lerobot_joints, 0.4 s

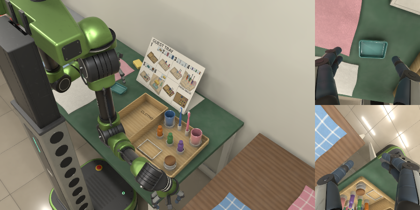R joints 103 -4 117 37 -95 122, 63 -596 152, 0 0 -100, -82 57 0, 65, tips 0 -42 146, 12 41 147, -12 41 147. L joints 10 -4 108 40 -101 97, 441 214 95, 2 1 -100, 15 -99 -1, 118, tips 0 68 146, 12 -67 147, -12 -67 147. Torso joints 687. Base. Camera -362 -972 1312, 49 49 -72, 72 -70 0
{"right_j1.pos": 102.7, "right_j2.pos": -3.6, "right_j3.pos": 117.4, "right_j4.pos": 36.6, "right_j5.pos": -94.9, "right_j6.pos": 121.6, "right_grip.pos": 52, "right_thumb_x.pos": 0.0, "right_thumb_y.pos": -41.7, "right_thumb_z.pos": 145.6, "right_index_x.pos": 11.5, "right_index_y.pos": 41.0, "right_index_z.pos": 146.9, "right_middle_x.pos": -11.5, "right_middle_y.pos": 40.7, "right_middle_z.pos": 146.7, "left_j1.pos": 10.1, "left_j2.pos": -4.3, "left_j3.pos": 108.4, "left_j4.pos": 40.5, "left_j5.pos": -100.9, "left_j6.pos": 97.4, "left_grip.pos": 94, "left_thumb_x.pos": 0.0, "left_thumb_y.pos": 68.1, "left_thumb_z.pos": 145.8, "left_index_x.pos": 11.5, "left_index_y.pos": -67.2, "left_index_z.pos": 147.0, "left_middle_x.pos": -11.5, "left_middle_y.pos": -67.2, "left_middle_z.pos": 147.0, "t1.pos": 686.6, "forward.pos": 0.0, "left.pos": 0.0, "turn_left.pos": 0.0}

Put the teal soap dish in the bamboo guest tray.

{"right_j1.pos": 102.6, "right_j2.pos": -3.6, "right_j3.pos": 117.4, "right_j4.pos": 36.6, "right_j5.pos": -94.9, "right_j6.pos": 121.6, "right_grip.pos": 52, "right_thumb_x.pos": 0.0, "right_thumb_y.pos": -42.2, "right_thumb_z.pos": 145.6, "right_index_x.pos": 11.5, "right_index_y.pos": 41.6, "right_index_z.pos": 146.9, "right_middle_x.pos": -11.5, "right_middle_y.pos": 41.0, "right_middle_z.pos": 146.7, "left_j1.pos": 8.0, "left_j2.pos": -5.9, "left_j3.pos": 105.1, "left_j4.pos": 40.3, "left_j5.pos": -95.0, "left_j6.pos": 98.3, "left_grip.pos": 94, "left_thumb_x.pos": 0.0, "left_thumb_y.pos": 68.0, "left_thumb_z.pos": 145.8, "left_index_x.pos": 11.5, "left_index_y.pos": -67.1, "left_index_z.pos": 147.0, "left_middle_x.pos": -11.5, "left_middle_y.pos": -67.1, "left_middle_z.pos": 147.1, "t1.pos": 686.7, "forward.pos": -0.1, "left.pos": 0.1, "turn_left.pos": 0.0}
